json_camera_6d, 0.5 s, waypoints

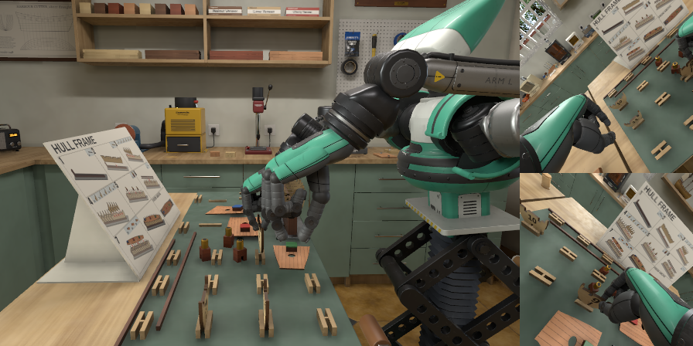R 0 109 753, -1 98 20, -100 0 -4, 0, tips 15 40 124, 16 54 125, 7 44 67, -10 40 60, -20 39 54. L 43 75 457, -1 98 19, 99 4 -13, 4, tips 15 -33 124, 15 -61 126, 7 -44 74, -10 -40 66, -22 -39 59. Base. Camera 335, 1 -98 -19
{"right": {"position": [0.000, 0.109, 0.753], "rotation": [0.043, 0.202, -0.979, -0.999, 0.003, -0.044], "gripper": 0.000, "thumb": [0.015, 0.040, 0.124], "index": [0.016, 0.054, 0.125], "middle": [0.007, 0.044, 0.067], "ring": [-0.010, 0.040, 0.060], "little": [-0.020, 0.039, 0.054]}, "left": {"position": [0.043, 0.075, 0.457], "rotation": [0.132, -0.186, 0.974, 0.991, 0.039, -0.126], "gripper": 0.004, "thumb": [0.015, -0.033, 0.124], "index": [0.015, -0.061, 0.126], "middle": [0.007, -0.044, 0.074], "ring": [-0.010, -0.040, 0.066], "little": [-0.022, -0.039, 0.059]}, "base": [0.000, 0.000, 0.000]}

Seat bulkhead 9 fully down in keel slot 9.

{"right": {"position": [0.011, 0.036, 0.820], "rotation": [0.324, 0.184, -0.928, -0.946, 0.050, -0.320], "gripper": 0.000, "thumb": [0.017, 0.050, 0.120], "index": [0.018, 0.043, 0.120], "middle": [0.007, 0.045, 0.063], "ring": [-0.011, 0.042, 0.057], "little": [-0.021, 0.040, 0.052]}, "left": {"position": [0.043, 0.075, 0.457], "rotation": [0.131, -0.186, 0.974, 0.991, 0.039, -0.126], "gripper": 0.004, "thumb": [0.015, -0.034, 0.124], "index": [0.015, -0.060, 0.126], "middle": [0.007, -0.044, 0.074], "ring": [-0.010, -0.040, 0.066], "little": [-0.021, -0.039, 0.059]}, "base": [0.000, 0.000, 0.000]}
